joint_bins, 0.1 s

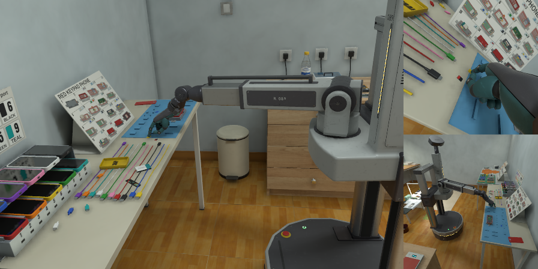R joints 20 87 147 10 -49 -16, 756 -221 786, 3 -2 -100, 99 -14 4, 0, tips 32 78 94, 29 111 116, 5 29 74, -8 26 69, -19 28 65. Torso joints 516. Base. Camera 420 1181 1405, 10 -91 -40, -99 -8 -7

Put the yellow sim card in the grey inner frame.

125 128 121 114 129 150 0 128 128 128 128 128 128 128 128 128 128 128 128 128 128 128 128 128 128 128
